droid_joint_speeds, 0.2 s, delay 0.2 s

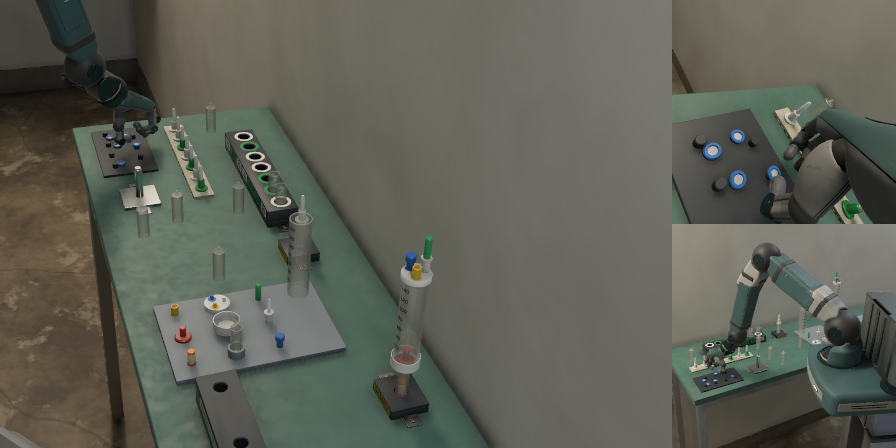R joints 42 55 110 -21 0, 470 -354 23, 0 0 -100, 74 -68 0, 14, tips 17 27 106, 17 67 108, 6 43 74. Torso joints 771. Base. Camera -1209 -820 980, 83 2 -56, 6 -100 6

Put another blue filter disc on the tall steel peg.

[0.00, 0.05, -0.02, -0.02, 0.00, 0.86, 0.000, 0.000, 0.000, 0.000, 0.000, 0.000, 0.000, 0.000, 0.000, 0.000, 0.000, 0.000, 0.00]
